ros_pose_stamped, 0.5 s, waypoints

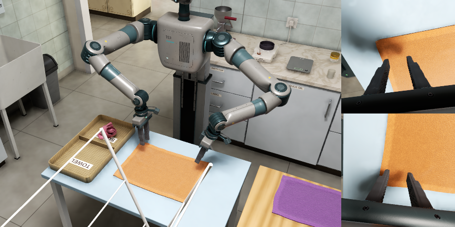R 550 3 871, 6 9 -99, 100 1 6, 43. L 548 319 872, 6 -28 -96, 100 -1 6, 43. Base. Camera 1766 738 2092, -73 -35 -59, -43 90 0
right_pose: {position: {x: 0.5497, y: 0.0026, z: 0.8712}, orientation: {x: -0.703, y: -0.709, z: -0.054, w: 0.011}}
right_gripper: {position: 0.0430}
left_pose: {position: {x: 0.5484, y: 0.3195, z: 0.8717}, orientation: {x: 0.705, y: 0.694, z: -0.080, w: 0.121}}
left_gripper: {position: 0.0427}
base: {forward: 0.0000, left: 0.0000, turn_left: 0.000}

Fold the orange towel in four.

right_pose: {position: {x: 0.6512, y: 0.0338, z: 0.8630}, orientation: {x: -0.706, y: -0.708, z: -0.009, w: 0.002}}
right_gripper: {position: 0.0459}
left_pose: {position: {x: 0.6499, y: 0.2786, z: 0.8628}, orientation: {x: 0.707, y: 0.707, z: -0.012, w: 0.016}}
left_gripper: {position: 0.0457}
base: {forward: -0.0001, left: -0.0001, turn_left: 0.000}
